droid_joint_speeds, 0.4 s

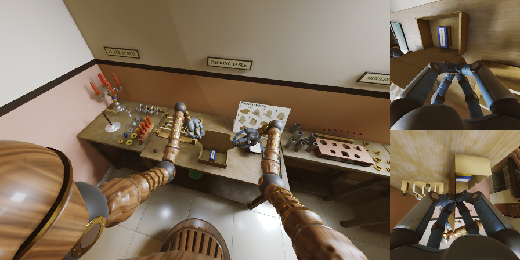R joints 3 37 9 58 41 -110 -147, 746 -138 952, -16 73 -66, -78 32 54, 2, tips 0 -10 177, 12 1 177, 1 11 178, -10 0 177. L joints -3 30 9 78 26 -109 -44, 739 141 951, -3 -48 -87, -69 64 -33, 3, tips 0 11 177, 10 1 178, -1 -11 178, -11 -1 178. Torso joints 512. Base. Camera 115 19 1754, 64 16 -75, 24 -97 0

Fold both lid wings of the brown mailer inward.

[-0.07, -0.24, 0.10, 0.43, 0.04, 0.09, 0.34, 1.00, 0.000, 0.000, 0.000, 0.000, -0.002, 0.002, -0.002, 0.000, 0.002, 0.000, 0.000, 0.000, -0.07, -0.13, 0.08, 0.23, -0.01, 0.07, 0.31, 1.00, 0.000, 0.000, 0.000, 0.001, -0.002, 0.003, 0.000, 0.000, 0.000, 0.000, 0.000, 0.000, 0.000, 0.000, 0.000, 0.000]
